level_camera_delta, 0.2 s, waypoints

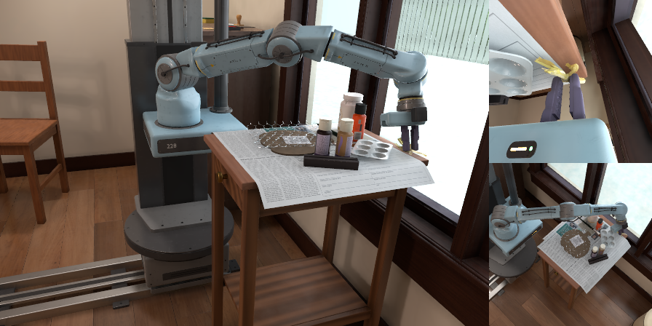R 443 325 936, 7 92 -39, 98 0 18, 12. Base. Camera 833, 1 38 92, 100 -3 0

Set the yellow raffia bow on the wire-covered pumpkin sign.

R499478509501501500488 B500500500
